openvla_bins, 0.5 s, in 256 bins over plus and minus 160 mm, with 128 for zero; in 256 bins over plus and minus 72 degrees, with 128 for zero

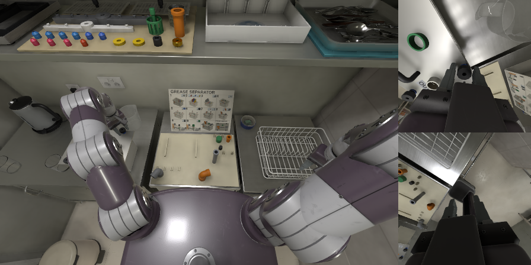R 404 141 561, 0 55 83, 69 60 -40, 42. L -430 -13 870, 0 55 83, 66 -63 42, 41. Base. Camera 902, 0 -55 -83

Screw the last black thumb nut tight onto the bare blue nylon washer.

128 128 128 128 128 128 114 128 127 127 128 70 41 111 128 128 128
